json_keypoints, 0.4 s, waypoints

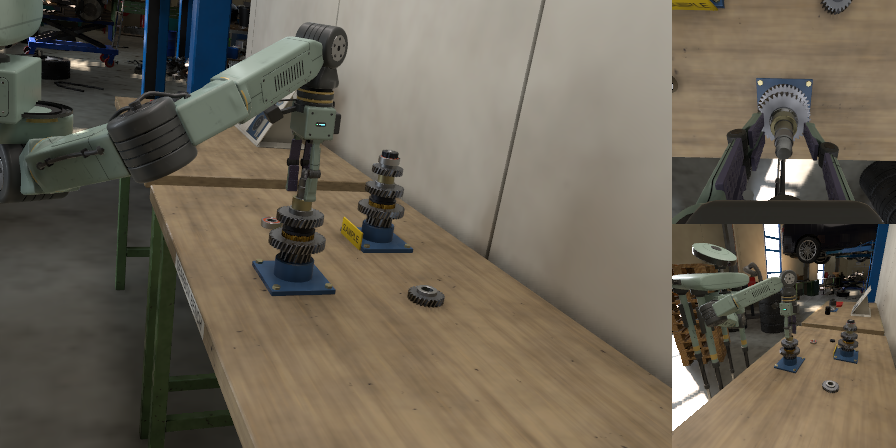R 690 -51 180, 1 0 -100, 17 -99 0, 50. Base. Camera 458 -1205 496, 24 92 -30, 97 -21 14
{"arm": {"points": [688.0, -51.3, 300.3, 683.6, -16.2, 180.4, 695.4, -85.5, 180.2]}, "base": [0.0, 0.0, 0.000]}

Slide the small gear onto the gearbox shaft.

{"arm": {"points": [710.9, -57.5, 350.0, 714.7, -4.2, 230.2, 723.0, -110.0, 230.4]}, "base": [0.2, 0.1, 0.000]}
